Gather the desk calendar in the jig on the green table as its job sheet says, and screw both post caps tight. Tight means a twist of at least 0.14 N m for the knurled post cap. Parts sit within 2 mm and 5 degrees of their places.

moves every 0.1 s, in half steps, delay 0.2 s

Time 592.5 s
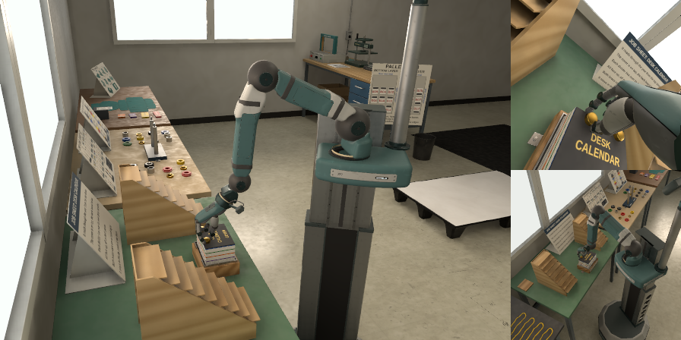C523 R464698563500600500401500485001t503535624i527558626m507545570e509559573

Rt512510497i494491496
Rt511511496i494490496
Rt511512496
Ri497487496
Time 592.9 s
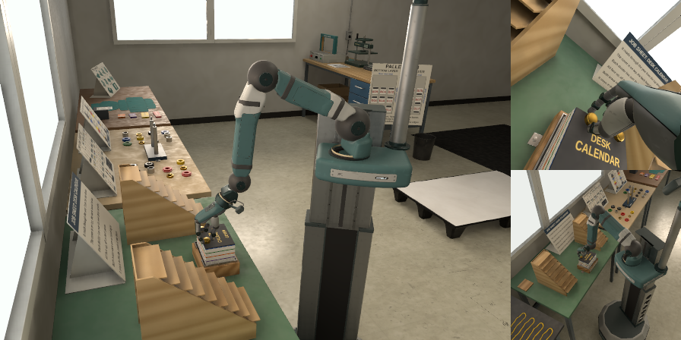C523 R464698562500600500401500485007t508532625i522562626m507545570e509559573

Rt507513496
Rt502498500i498501500
Rt501495500i499504500
Rt499495499i500504499
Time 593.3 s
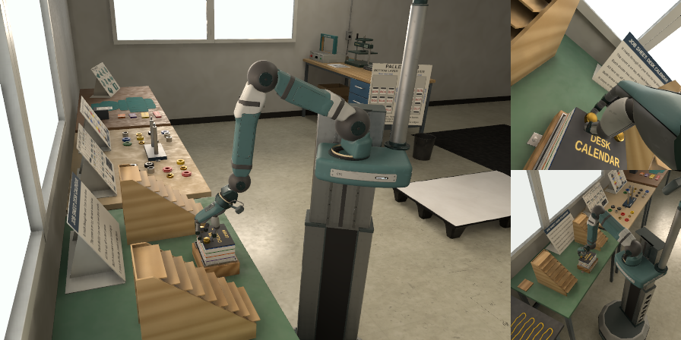C523 R464698563500600500401500485009t515531624i516564626m507545570e509559573

Rt495498499i505502499
Rt489502500i511499500
Rt486506500i513495500
Rt489508500i510493500
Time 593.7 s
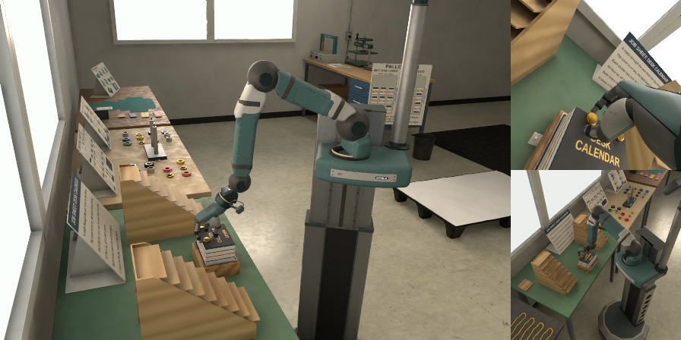C523 R464698563500600500401500485015t512526624i518567626m507545570e509559573

Rt497509499i503492499
Rt505511499i496489498
Rt510512499i493487497
Rt511508500i494491498
